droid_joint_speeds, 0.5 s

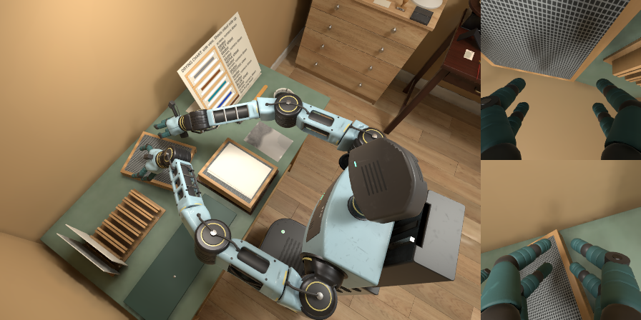R joints 86 11 -99 46 -121 36 -15, 779 -76 919, 78 14 -61, -14 -91 -39, 24, tips 18 -20 131, 19 20 131, -19 20 131, -19 -20 131. L joints 91 6 -105 50 54 -56 -6, 749 89 919, 73 14 -67, -32 94 -15, 90, tips 19 53 131, 19 -53 131, -19 -53 131, -19 53 131. Torso joints 639. Base. Camera 248 335 1853, 18 -42 -89, -88 -47 4

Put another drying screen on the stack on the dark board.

[-0.12, -0.03, -0.04, -0.09, -0.08, -0.12, 0.05, 0.78, 0.000, 0.000, 0.000, 0.000, 0.000, 0.000, 0.000, 0.000, 0.000, 0.000, 0.000, 0.000, -0.12, -0.01, -0.04, -0.06, -0.10, 0.11, 0.05, 0.19, 0.000, 0.000, 0.000, 0.000, 0.000, 0.000, 0.000, 0.000, 0.000, 0.000, 0.000, 0.000, 0.000, 0.000, 0.000, 0.000]
